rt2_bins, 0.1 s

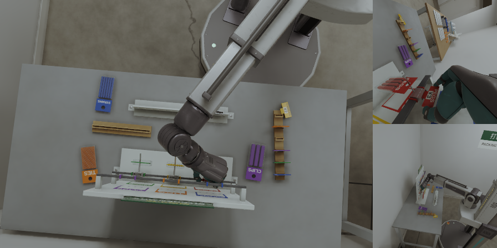R 715 -64 974, 55 16 -82, -29 96 -1, 28, tips 16 12 122, 15 78 123, 7 33 70, -8 29 64, -17 31 57. Base. Camera 689 -154 2066, -9 -3 -99, -35 94 0

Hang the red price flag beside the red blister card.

0 128 128 128 128 128 128 220 127 128 128 128 128 128 128 128 128 128 128 128 128 128 128 128 128 128
